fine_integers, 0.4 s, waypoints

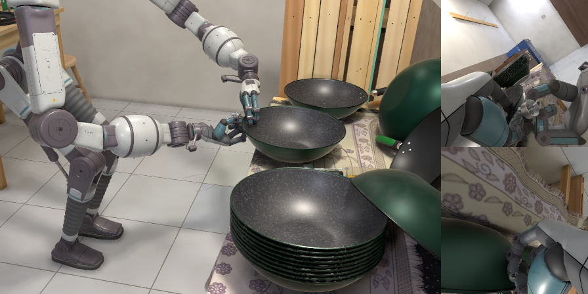R 658 76 636, 78 26 56, 37 54 -76, 0, tips 16 50 133, 35 64 135, 9 55 91. L 673 107 629, 20 -47 -86, -25 82 -51, 5, tips 26 -54 152, 27 -95 156, 5 -63 150. Base. Camera 923 -1478 1347, -20 87 -46, 97 23 2
65810,7615,63555,-6722,7381,-7769,0,1561,4993,13273,3497,6368,13459,881,5529,9087,67321,10714,62926,-4438,28785,-7761,465,2617,-5418,15191,2676,-9497,15551,545,-6349,15031,0,0,0

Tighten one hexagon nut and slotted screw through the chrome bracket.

65862,7632,63499,-6720,7383,-7778,0,2085,5036,13229,3100,6313,13385,882,5470,9044,67283,10557,62859,-4517,28755,-7858,0,2312,-5915,14913,2764,-9399,15536,579,-6099,14913,71,-41,-3
